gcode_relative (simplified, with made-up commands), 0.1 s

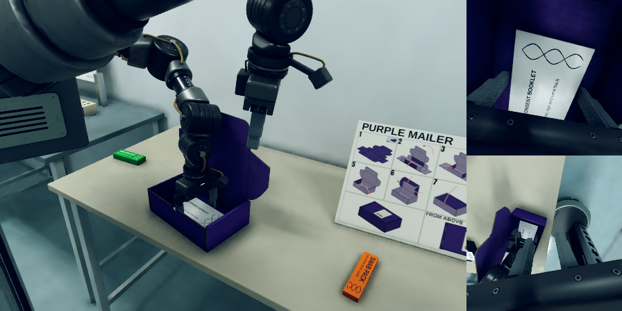R 389 -293 347, 0 18 -98, -71 -69 -13, 34. L 394 -44 16, 0 0 -100, -97 -23 0, 109. Base. Camera 66 -697 567, 50 74 -45, 83 -56 2

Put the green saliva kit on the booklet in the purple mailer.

T2 G91 G1 X0.0 Y0.0 Z0.0 A0.0 B0.0 C0.0 S110.0
